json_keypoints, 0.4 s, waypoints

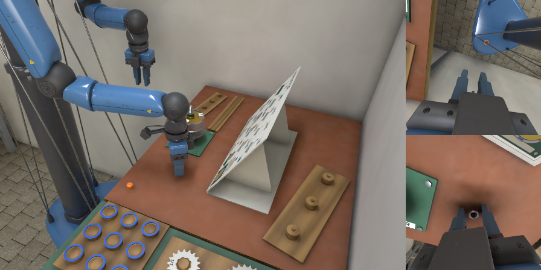R 467 -144 14, 0 1 -100, 48 -88 0, 34. L 216 144 115, 0 0 -100, -100 -4 0, 24. Base. Camera 752 -804 704, -24 75 -62, 95 31 1
{"right": {"points": [467.0, -144.6, 133.6, 454.2, -120.2, 13.7, 480.0, -167.6, 13.5]}, "left": {"points": [216.1, 144.6, 235.3, 193.9, 143.5, 115.4, 237.7, 145.1, 115.3]}, "base": [0.0, 0.0, 0.000]}

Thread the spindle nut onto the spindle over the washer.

{"right": {"points": [466.8, -144.6, 133.7, 462.3, -135.1, 13.8, 471.9, -152.7, 13.7]}, "left": {"points": [216.1, 144.6, 235.3, 193.8, 143.5, 115.4, 237.6, 145.1, 115.3]}, "base": [-0.1, 0.0, 0.000]}
